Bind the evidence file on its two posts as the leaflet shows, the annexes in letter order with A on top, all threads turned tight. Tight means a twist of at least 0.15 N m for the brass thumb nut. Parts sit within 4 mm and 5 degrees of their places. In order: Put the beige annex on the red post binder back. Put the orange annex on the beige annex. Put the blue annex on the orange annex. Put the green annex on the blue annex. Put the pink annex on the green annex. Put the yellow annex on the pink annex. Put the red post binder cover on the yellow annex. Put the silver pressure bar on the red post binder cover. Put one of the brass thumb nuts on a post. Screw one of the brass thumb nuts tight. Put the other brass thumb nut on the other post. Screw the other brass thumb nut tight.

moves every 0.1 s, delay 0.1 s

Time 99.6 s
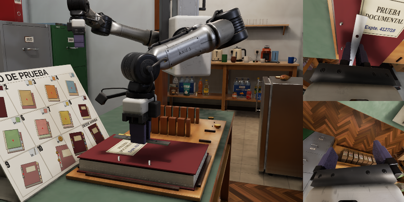C512 R422508575500600500518500402094e434480654 L492565424500600501536499593017e555496471

L497508495499498499500
hold
L500501499
hold
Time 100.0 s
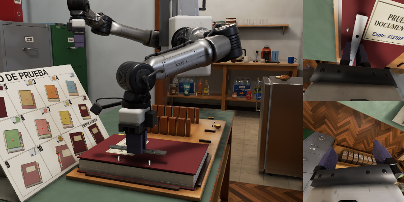C512 R422508575500600500518500402094e434480654 L490569422500600501533499595017e553504470

hold
hold
L499500499
L498501497
L498501495500500501500
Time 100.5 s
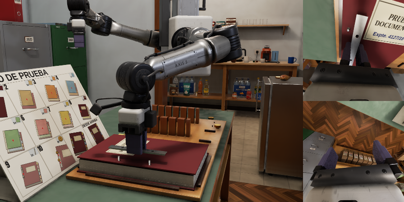C512 R422508575500600500518500402094e434480654 L490569421500600500533500594017e553504470

L498501494
L498501494
L498502495
L498502495
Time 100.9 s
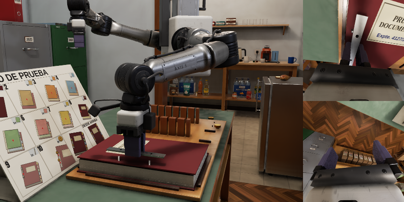C512 R422508575500600500518500402094e434480654 L489570419499600500533500594017e551508470

L497502495
L498502495
L499503497
L500505499
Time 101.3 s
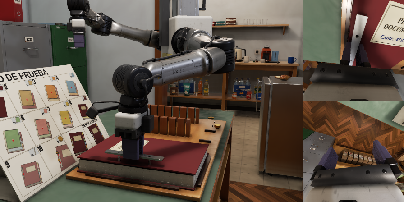C512 R422508575500600500518500402094e434480654 L489571417499600500533500594017e549513471

L500505500
L500506500
L500506500
L500506500
